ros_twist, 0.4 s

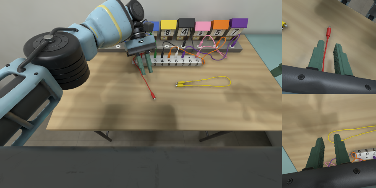R 431 -392 189, 8 1 -100, -8 100 0, 20. L 527 -23 78, -71 -28 -64, -37 93 1, 20. Base. Head 0 60. Camera 213 0 444, 50 0 -87, 0 -100 0

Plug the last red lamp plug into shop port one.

right_twist: {linear: {x: 0.000, y: 0.000, z: 0.000}, angular: {x: 0.00, y: 0.00, z: 0.00}}
right_gripper: {position: 0.020}
left_twist: {linear: {x: -0.048, y: -0.018, z: -0.015}, angular: {x: 0.00, y: 0.00, z: 0.00}}
left_gripper: {position: 0.024}
cmd_vel: {linear: {x: 0.000, y: 0.000}, angular: {z: 0.000}}
head: {pan: 0.00, tilt: 0.00}
